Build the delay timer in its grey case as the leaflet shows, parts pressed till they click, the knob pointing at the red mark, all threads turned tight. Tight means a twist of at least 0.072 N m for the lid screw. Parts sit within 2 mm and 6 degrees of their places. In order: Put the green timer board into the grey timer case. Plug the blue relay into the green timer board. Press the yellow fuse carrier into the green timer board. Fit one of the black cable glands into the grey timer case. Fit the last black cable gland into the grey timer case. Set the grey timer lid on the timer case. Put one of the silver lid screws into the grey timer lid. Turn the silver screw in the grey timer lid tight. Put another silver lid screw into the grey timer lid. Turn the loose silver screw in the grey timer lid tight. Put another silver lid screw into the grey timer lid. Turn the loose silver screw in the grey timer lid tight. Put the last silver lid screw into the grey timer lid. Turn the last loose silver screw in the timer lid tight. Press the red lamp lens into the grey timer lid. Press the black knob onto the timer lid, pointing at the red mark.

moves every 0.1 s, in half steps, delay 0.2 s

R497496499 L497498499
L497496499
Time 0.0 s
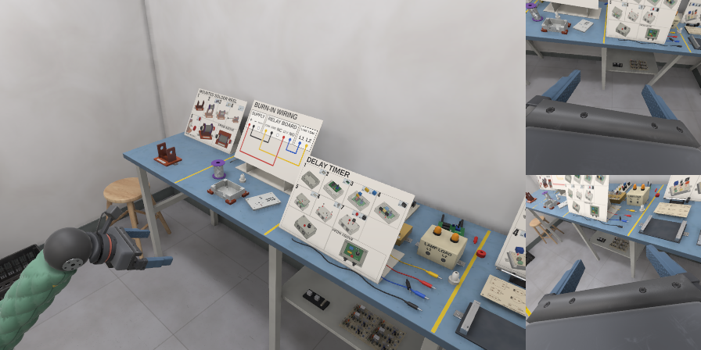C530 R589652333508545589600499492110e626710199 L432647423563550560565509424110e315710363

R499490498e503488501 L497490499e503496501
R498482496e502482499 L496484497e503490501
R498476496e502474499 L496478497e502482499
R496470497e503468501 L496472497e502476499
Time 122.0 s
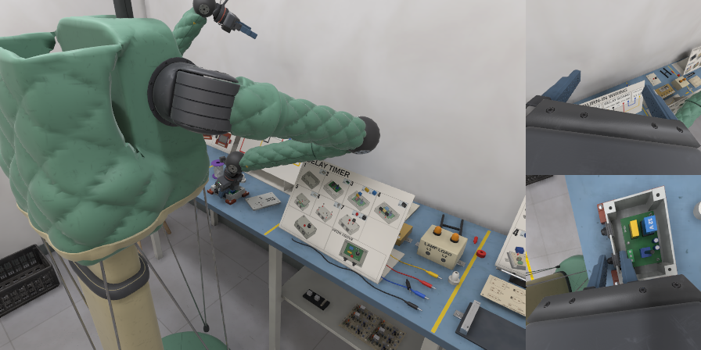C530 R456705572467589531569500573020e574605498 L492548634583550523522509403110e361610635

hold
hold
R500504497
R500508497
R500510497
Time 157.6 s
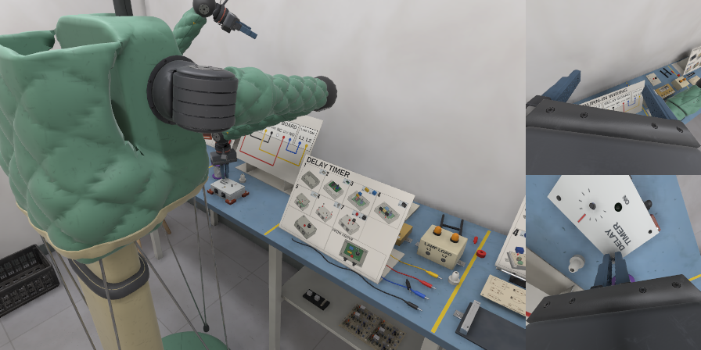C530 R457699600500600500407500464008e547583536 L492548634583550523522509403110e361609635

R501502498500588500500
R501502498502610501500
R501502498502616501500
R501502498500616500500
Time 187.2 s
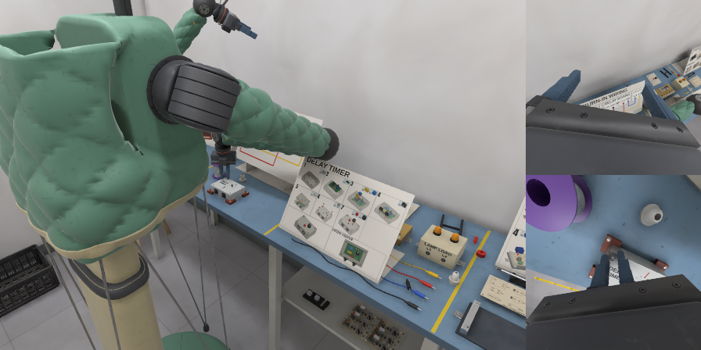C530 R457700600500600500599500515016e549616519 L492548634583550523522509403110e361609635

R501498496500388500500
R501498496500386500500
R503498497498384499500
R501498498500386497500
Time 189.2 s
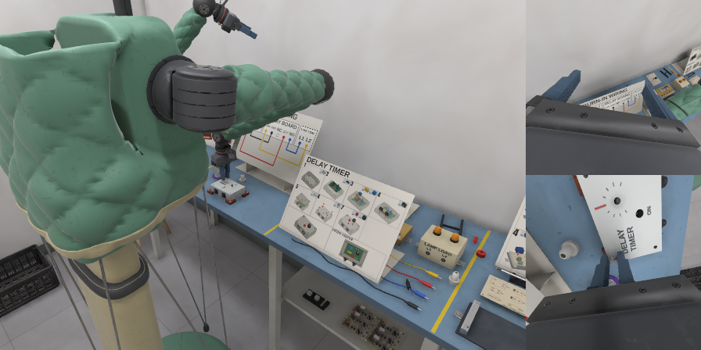C530 R457700600500600500428500431016e545578538 L492548634583550523522509403110e361609635

hold
hold
hold
hold
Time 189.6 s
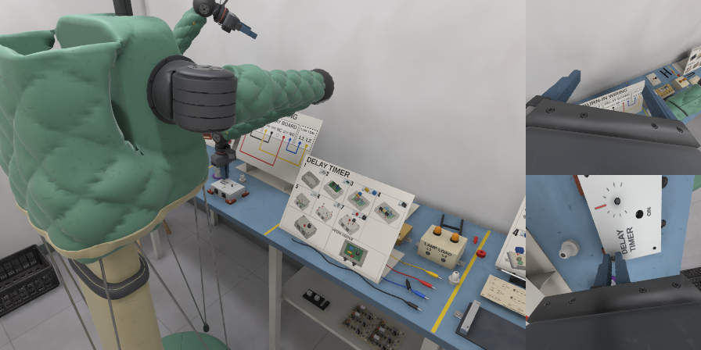C530 R457700600500600500428500431008e545578539 L492548634583550523522509403110e361609635

R500498497502546501500
R500498497502594501500e501530493
R500498497500612500500
R500498497499612502500
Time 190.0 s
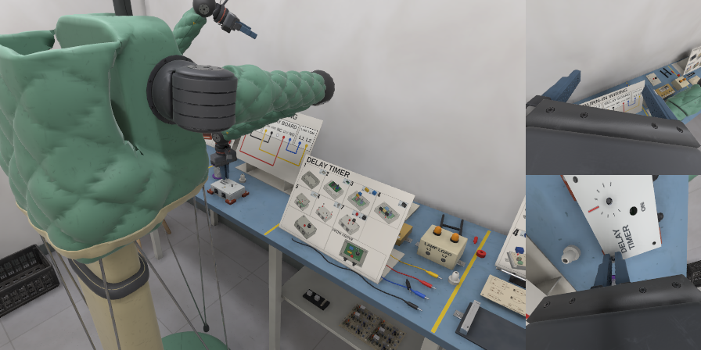C530 R457700600500600500409500458008e546580537 L492548634583550523522509403110e361609635

R500498497502614501500
R500498497502614501500
R500498497500614500500
R500498497500616500500
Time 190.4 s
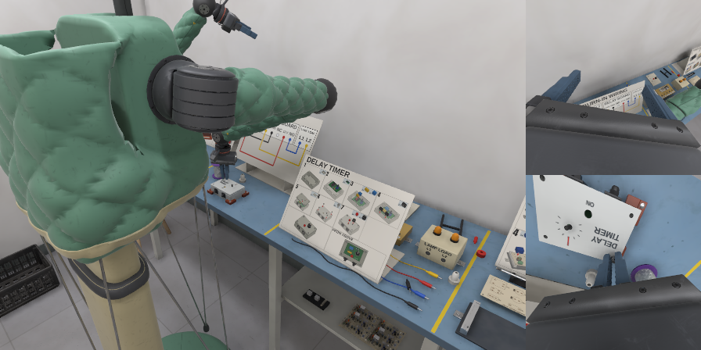C530 R457700600500600500408500538008e548587534 L492548634583550523522509403110e361609635

R500498497502614501500
R500498497500614500500
R501498496500614500500
R501498496500616500500
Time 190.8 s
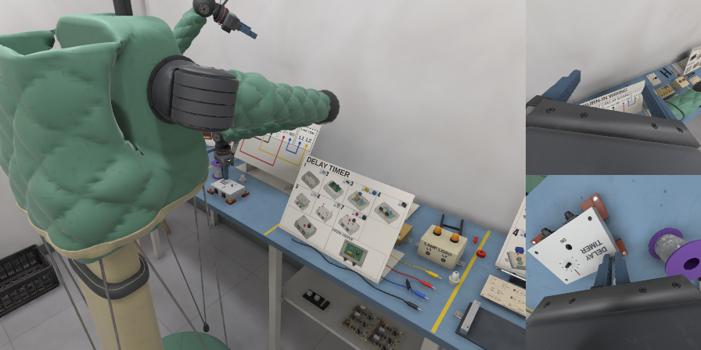C530 R457700600500600500466500594008e549595530 L492548634583550523522509403110e361609635

R501498496500618500500
R501498496500614500500
R501498496500616500500
R500498494500612500500
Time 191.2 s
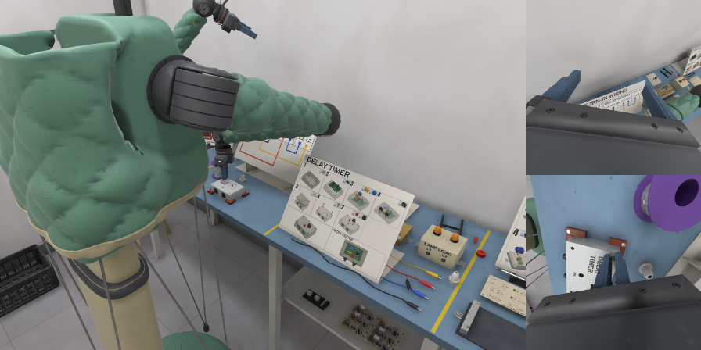C530 R457700600500600500549500587008e550605524 L492548634583550523522509403110e361609635

R500498494500612500500
R501498496500614500500e487552478
R501500496500616500500
R501500496500616500500
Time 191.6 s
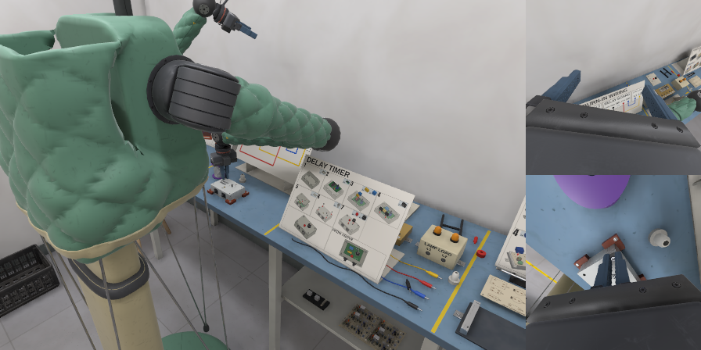C530 R456700600500600500597500524008e549616519 L492548634583550523522509403110e361609635

R500498494500614500500
R500498494500616500500
R501498496500616500500
R500500497500614500500
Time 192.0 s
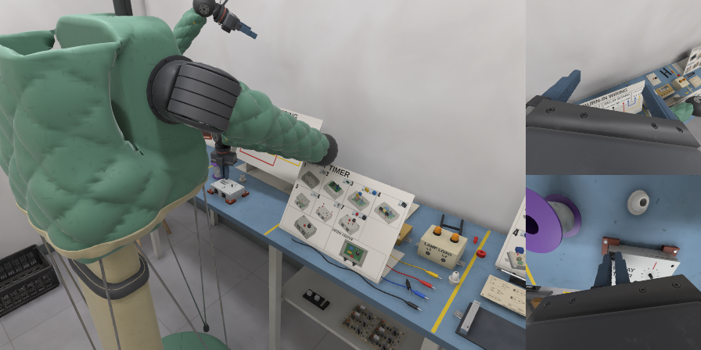C530 R457700600500600500582500443008e546628512 L492548634583550523522509403110e361609635

R500498497500616500500
R501498496500616500500
R501498496500616500500e460558473
R501500496498600499510
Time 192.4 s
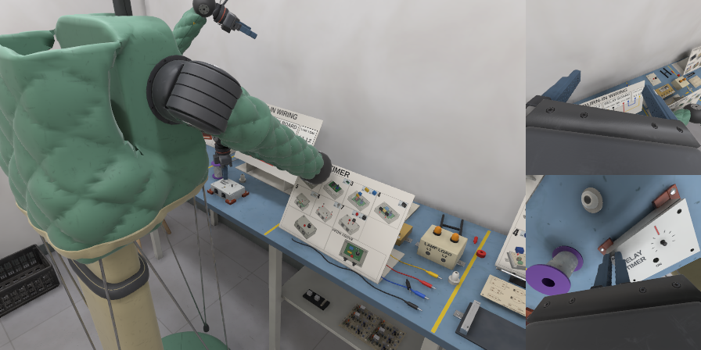C530 R457700600499600500513500401008e540641505 L492548634583550523522509403110e361609635

R500500494500524500508
R498498496500442500500
R500498497500400500500
R501498498500394500500
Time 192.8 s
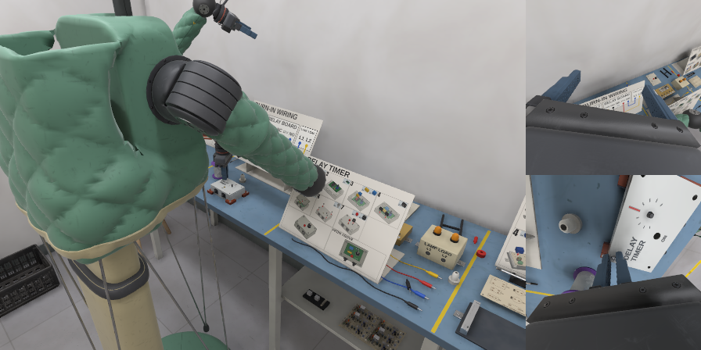C530 R456700600500600500492500400016e539644503 L492547634583550523522509403110e362609635

R501498498500392500500
R503498500500392500500
R503498500501390498500
R501498498501390498500
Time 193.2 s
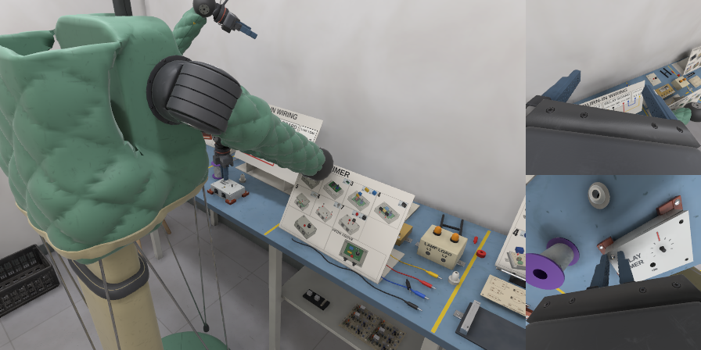C530 R456700600500600500564500423016e545632510 L492548634583550523522509403110e361609635

R500498497500390500500
R498498496500390500500
R500498494500392500500
R500498494500394500500
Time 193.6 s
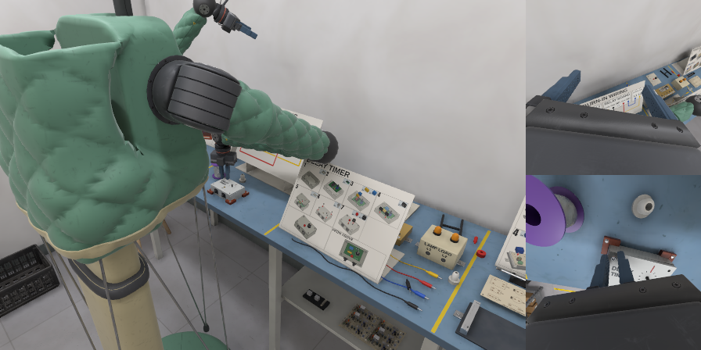C530 R457700600500600500600500492016e548620517 L492548634583550523522509403110e361609635

R501498496500392500500
R500498497500390500500
R501498498500394500500
R503498497500400500500
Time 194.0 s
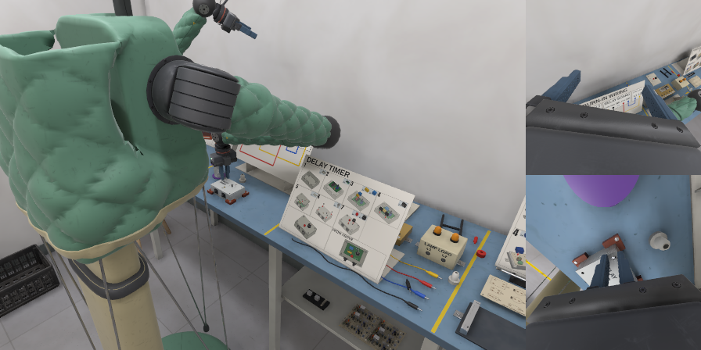C530 R456700600500600500576500565016e550609522 L492548634583550523522509403110e361609635

R503498497500434500500
hold
hold
R500498497500500500484
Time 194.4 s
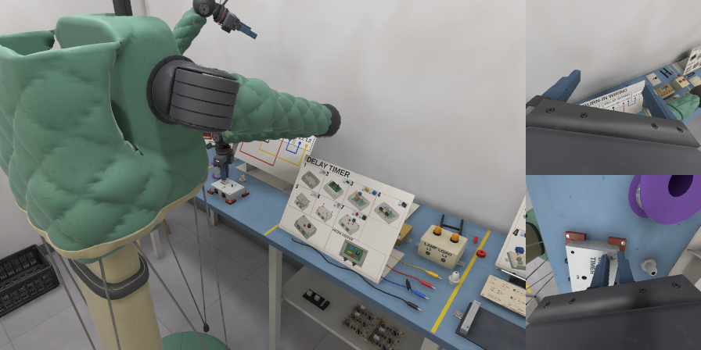C530 R457700600500600500537500593016e550603526 L492548634583550523522509403110e361609635

hold
hold
hold
hold
hold
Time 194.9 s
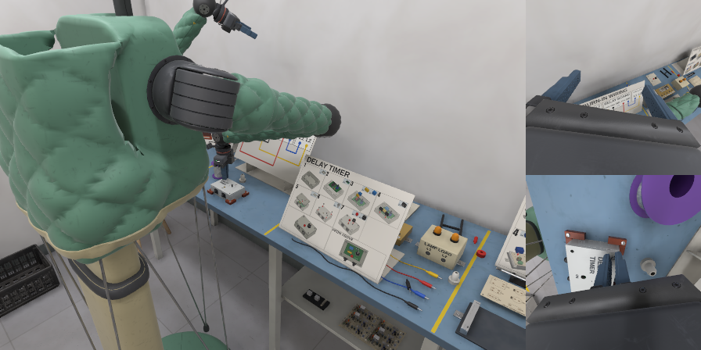C530 R457700600500600500537500593008e550603526 L492548634583550523522509403110e361609635

R500498497500544500500
R500498497500588500500
R498498496500610500500
R498498496500610500500
R498498496500608500500
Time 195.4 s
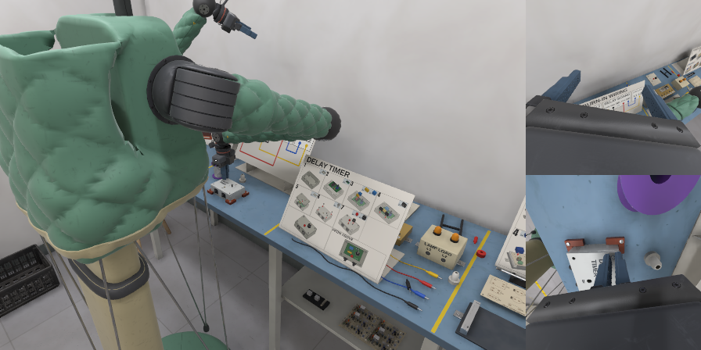C530 R457700600500600500570500571008e550609522 L492548634583550523522509403110e361609635

R500498497500610500500
R500498497500610500500e484550478
R500498497501610498500
R500498497501608498500
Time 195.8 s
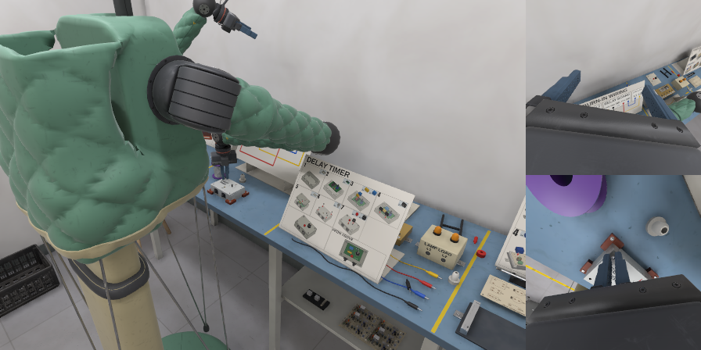C530 R457700600500600500600500500008e549620517 L492548634583550523522509403110e361609635

R500498497500608500500
R500500497502610501500
R500500497502610501500
R501498496500608500500
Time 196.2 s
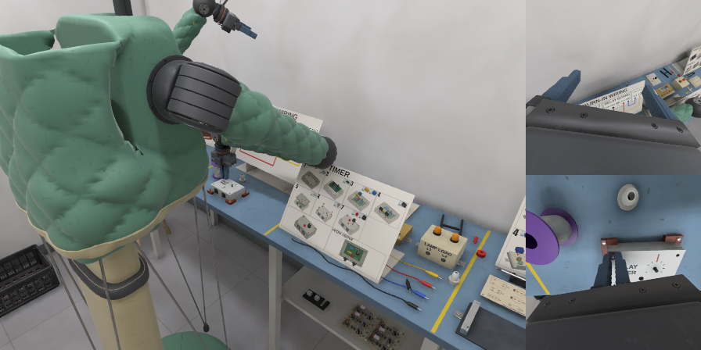C530 R456700600500600500571500430008e545631510 L492548634583550523522509403110e361609635

R501498496500610500500
R501498496500608500500
R500498494498600499500
R500500494500564500500
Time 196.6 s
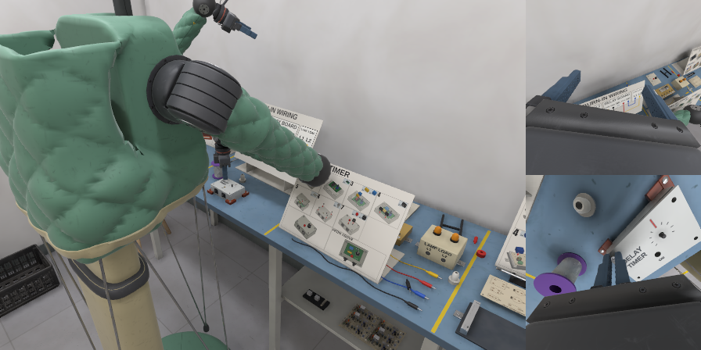C530 R457700600500600501500501400008e539644503 L492548634583550523522509403110e361609635

R498498496500526500500
hold
hold
R500498497500498500510
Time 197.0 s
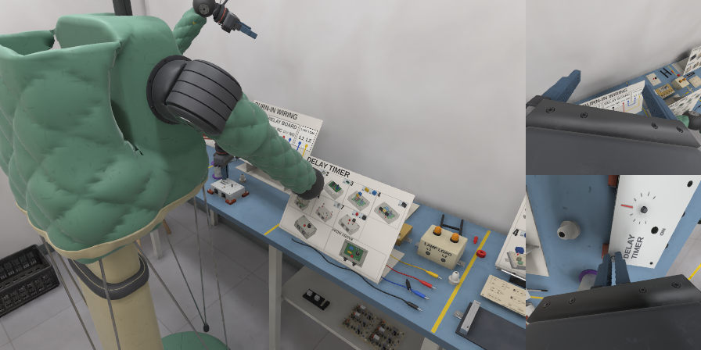C530 R457700600500600501462500408008e535648500 L492548634583550523522509403110e361609635

hold
hold
hold
hold
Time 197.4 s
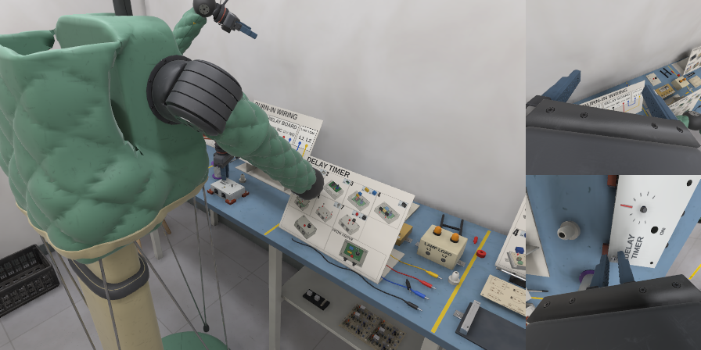C530 R457700600500600500462500408017e535648501 L492548634583550523522509403110e361609635

R500490497
R500480497
R500476497
R500480497
R500488497
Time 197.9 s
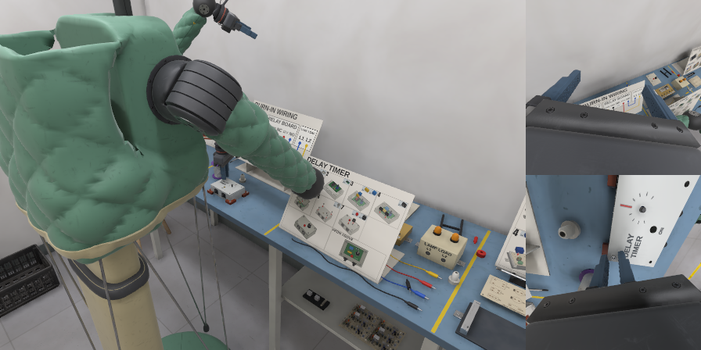C530 R457698600500600500462500407018e536648501 L492548634583550523522509403110e361609635

hold
hold
Re502490513
Re514470523
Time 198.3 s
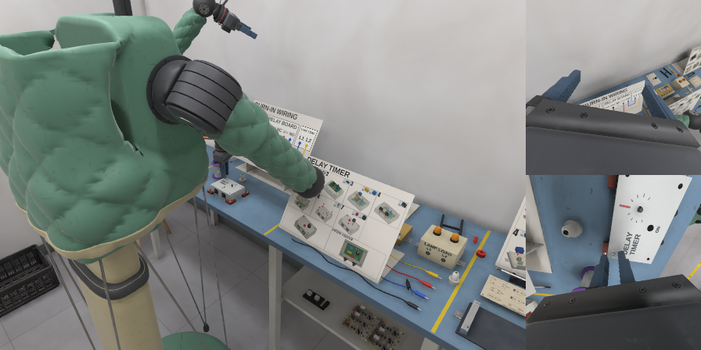C530 R457696600500600500462500407018e536647501 L492548634583550523522509403110e361609635

Re525452532
Re529444536
R500496497e528442538
Re524440540
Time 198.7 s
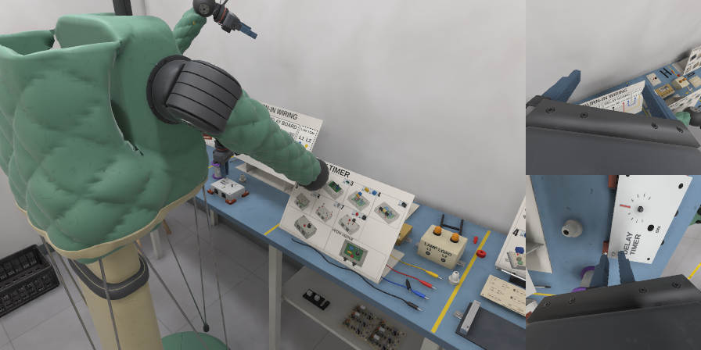C530 R457696600500600500462501407018e541639506 L492548634583550523522509403110e361609635

Re521436540
Re518436540
Re515436540
R500496497e511436539
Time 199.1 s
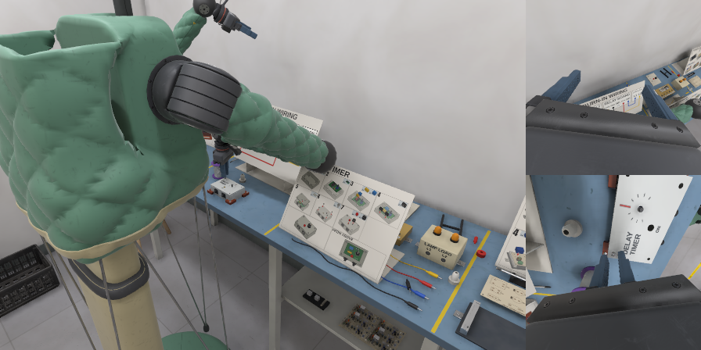C530 R457696600500600500462501407018e547626513 L492548634583550523522509403110e361609635

Re506442535
hold
hold
hold
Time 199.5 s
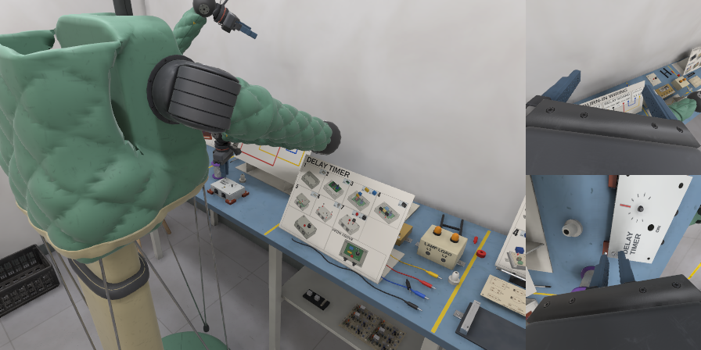C530 R457696600500600500462500407018e550614519 L492548634583550523522509403110e361609635

hold
hold
R507482495500500500503
R514460493500498500500
R526432491500496500500e527462500
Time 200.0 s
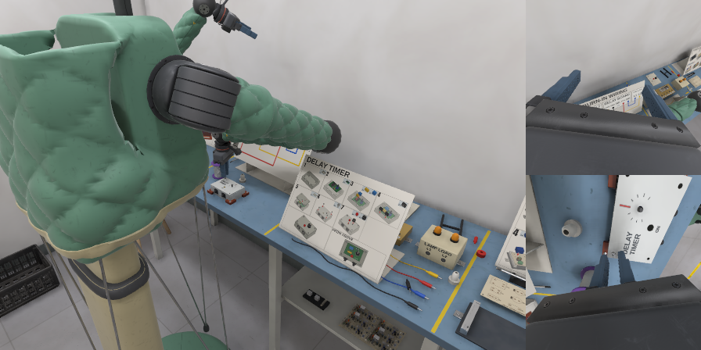C530 R457695600500600500462500407021e551614519 L492548634583550523522509403110e361609635

R535410488500494500500e537448498
R540392487500494500500e541442493
R540390485500494500500e540440490
R539392486500494500500
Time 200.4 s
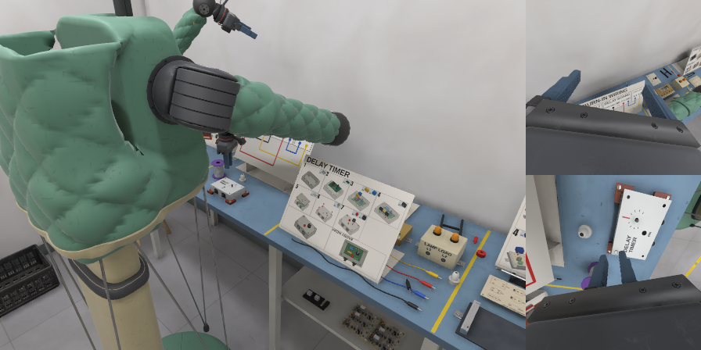C530 R464678598500600500466500406021e559604517 L492548634583550523522509403110e361609635

R540394487498494499500
R543392487498494499500
R544398486499494502500
R549406484499494502500
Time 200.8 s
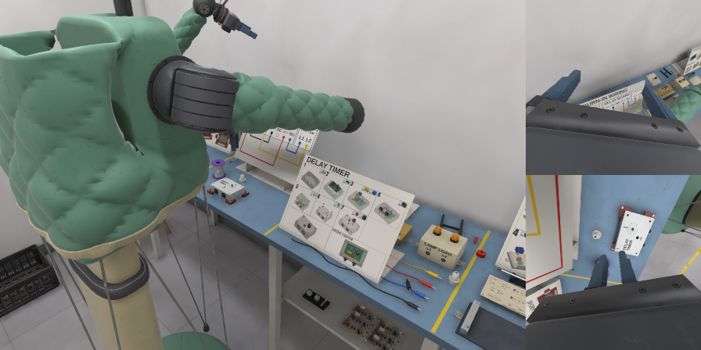C530 R472656596500600500470500405021e568591513 L492548634583550523522509403110e361609635

R556416482500494500500
R563426480500494500500
R568436477500494500500
R576448477498494499500e539464452
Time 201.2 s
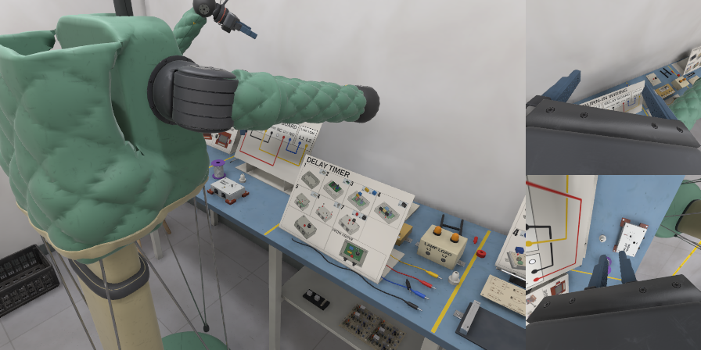C530 R484638592500600500474500403021e576581506 L492548634583550523522509403110e361609635

R583458475498494499500e539470446
R590466473500494500500e540474439
R596478470500494500500
R604488469500494500500
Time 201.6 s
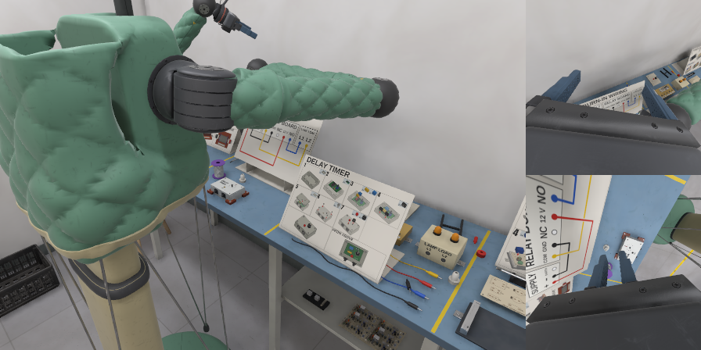C530 R501629588500600500479500402021e585574494 L492548634583550523522509403110e361610635

R608494468500494500500
R608496468500496500500
R611496467498494499500
R608496468498494499500
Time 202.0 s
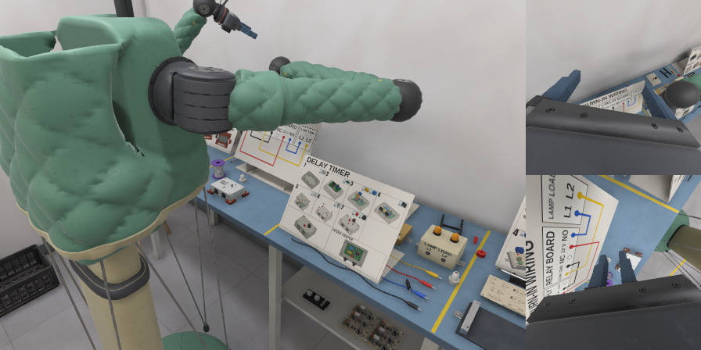C530 R524628582500600500483500401021e594572476 L492548634583550523522509403110e361610635

R608498468500494500500e521492431
R608498468500494500500
R608496468500494500500
R610498466501494498500
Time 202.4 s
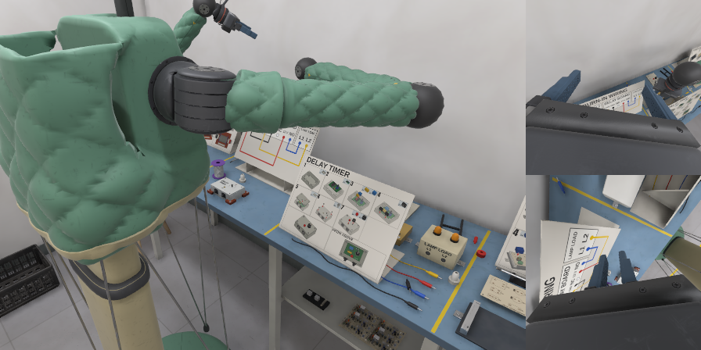C530 R547628576499600500487500401021e599569460 L492547634583550523522509403110e360609635

R608498468501494498500
R607498469500494500500
R610498469500496500500e506492460
R606500468498494499500
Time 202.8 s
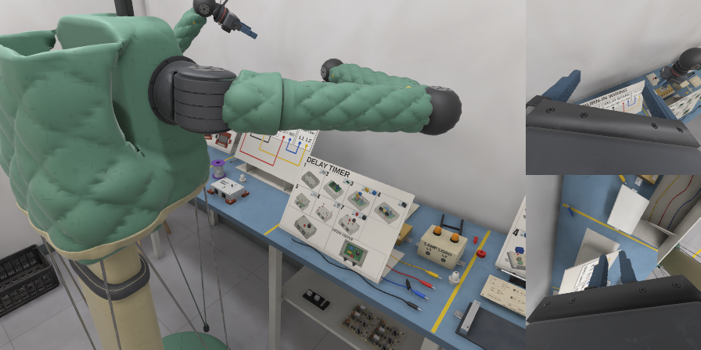C530 R570628569499600500492500400021e601569446 L492548634583550523522509403110e360610635

R606502468500494497500
R599510470501494498500
R593520473500494500500
R582530473500494500500
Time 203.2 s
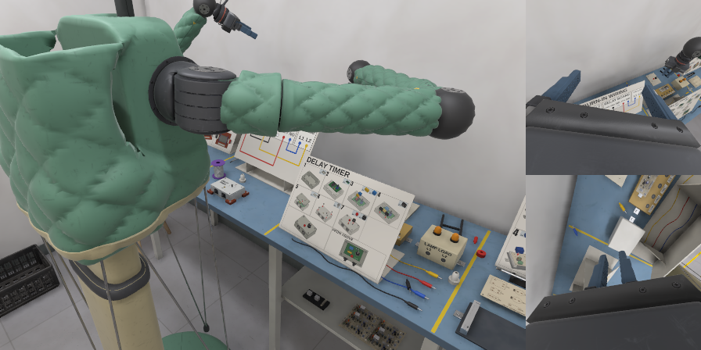C530 R593629563500600500496500400021e602567436 L492548634583550523522509403110e360610635

R578542475500494500500
R569554479501494498500
R561564482501494498500
R551572484500494497500e497524516
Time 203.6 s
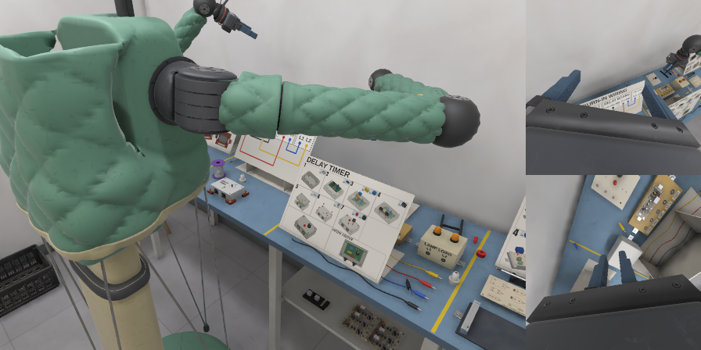C530 R609638558499600500501500400021e602571432 L493548633583550523522509403110e360610635

R544582486498494499500
R536592489500494500500
R532604488501494498500
R529606488501494498500
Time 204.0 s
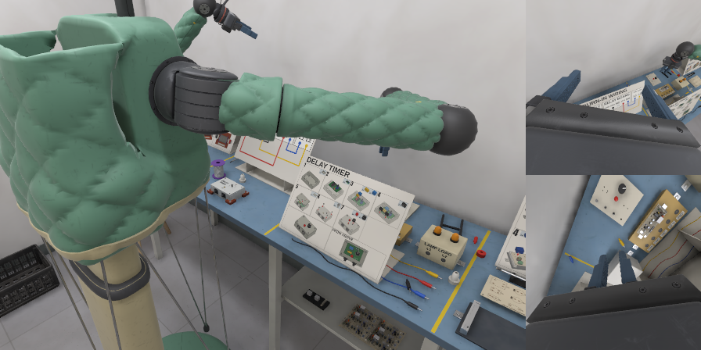C530 R620656556499600499505499400021e601576432 L493548633583550523522509403110e360610635

R528602490501494498500
R526596491501494498500
R524588491501494498500
R518566492
